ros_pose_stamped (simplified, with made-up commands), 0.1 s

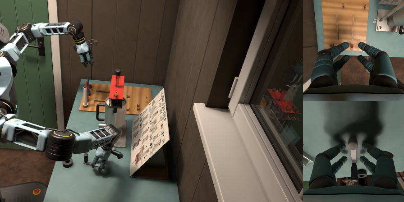R 467 -216 801, -22 13 -97, -53 -85 0, 36, tips 18 -26 132, 19 26 131, -19 24 131, -19 -24 131. L 506 321 1067, 33 -9 -94, -26 -97 0, 20, tips 19 18 131, 19 -18 131, -19 -18 131, -19 18 131. Base. Camera 263 -1161 1870, 34 75 -57, 94 -33 13
right_pose: {position: {x: 0.4665, y: -0.2162, z: 0.8005}, orientation: {x: -0.954, y: 0.272, z: 0.123, w: 0.035}}
right_gripper: {position: 0.0360}
right_thumb: {thumb_x: 0.0183, thumb_y: -0.0257, thumb_z: 0.1316}
right_index: {index_x: 0.0186, index_y: 0.0265, index_z: 0.1315}
right_middle: {middle_x: -0.0186, middle_y: 0.0240, middle_z: 0.1311}
right_ring: {ring_x: -0.0186, ring_y: -0.0242, ring_z: 0.1309}
left_pose: {position: {x: 0.5060, y: 0.3211, z: 1.0667}, orientation: {x: 0.976, y: -0.129, z: 0.172, w: 0.023}}
left_gripper: {position: 0.0201}
left_thumb: {thumb_x: 0.0186, thumb_y: 0.0183, thumb_z: 0.1308}
left_index: {index_x: 0.0186, index_y: -0.0180, index_z: 0.1309}
left_middle: {middle_x: -0.0186, middle_y: -0.0181, middle_z: 0.1313}
left_ring: {ring_x: -0.0186, ring_y: 0.0181, ring_z: 0.1309}
base: {forward: 0.0000, left: 0.0000, turn_left: 0.000}

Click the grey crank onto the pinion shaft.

right_pose: {position: {x: 0.4680, y: -0.2167, z: 0.7990}, orientation: {x: -0.955, y: 0.268, z: 0.126, w: 0.032}}
right_gripper: {position: 0.0392}
right_thumb: {thumb_x: 0.0184, thumb_y: -0.0303, thumb_z: 0.1329}
right_index: {index_x: 0.0186, index_y: 0.0253, index_z: 0.1313}
right_middle: {middle_x: -0.0186, middle_y: 0.0248, middle_z: 0.1313}
right_ring: {ring_x: -0.0186, ring_y: -0.0250, ring_z: 0.1308}
left_pose: {position: {x: 0.5064, y: 0.3211, z: 1.0664}, orientation: {x: 0.976, y: -0.129, z: 0.172, w: 0.023}}
left_gripper: {position: 0.0206}
left_thumb: {thumb_x: 0.0178, thumb_y: 0.0179, thumb_z: 0.1308}
left_index: {index_x: 0.0186, index_y: -0.0177, index_z: 0.1311}
left_middle: {middle_x: -0.0186, middle_y: -0.0190, middle_z: 0.1305}
left_ring: {ring_x: -0.0186, ring_y: 0.0181, ring_z: 0.1306}
base: {forward: 0.0001, left: 0.0000, turn_left: 0.000}
